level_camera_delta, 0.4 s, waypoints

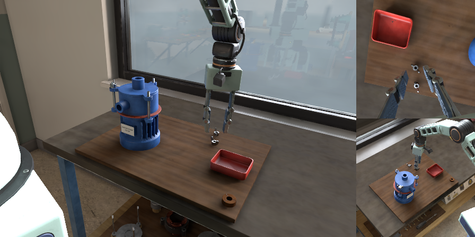R 131 341 688, -1 100 0, -100 -1 2, 44. Base. Camera 423, 2 42 91, 100 -4 0

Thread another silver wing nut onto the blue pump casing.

R499544500501485499499 B500500500
